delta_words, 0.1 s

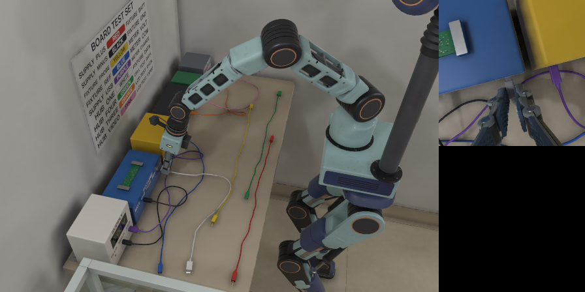R -177 1014 983, -24 97 6, 25 0 97, 12. Base. Camera 1074, 0 68 73, 100 0 0

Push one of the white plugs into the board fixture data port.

R left 6 up 1 away 2 close 12
